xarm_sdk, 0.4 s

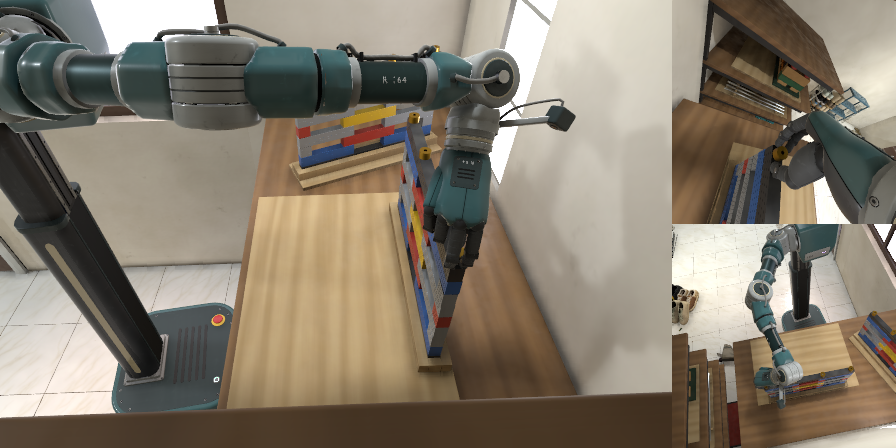R 643 -428 299, -1 -2 -100, -42 -91 2, 22, tips 16 26 124, 25 64 125, 5 64 124, -10 43 56, -22 42 51. Base. Camera 417 -797 743, 11 71 -70, 99 -17 -2
arm.set_servo_cartesian([642.9, -427.7, 299.5, 178.8, 0.1, -25.1])
arm.set_gripper_position(199)
arm.move_thumb(16.2, 26.1, 123.9)
arm.move_index(24.9, 63.6, 125.1)
arm.move_middle(5.0, 63.5, 123.9)
arm.move_ring(-10.4, 42.9, 55.7)
arm.move_little(-22.0, 42.1, 50.8)
base.move(0.0, 0.0, 0.0)

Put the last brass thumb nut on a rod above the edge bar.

arm.set_servo_cartesian([641.1, -428.0, 300.2, 179.3, 0.6, 16.5])
arm.set_gripper_position(190)
arm.move_thumb(15.1, 27.2, 124.0)
arm.move_index(24.6, 63.5, 125.9)
arm.move_middle(5.2, 64.6, 124.8)
arm.move_ring(-10.6, 43.1, 55.3)
arm.move_little(-21.6, 42.1, 50.9)
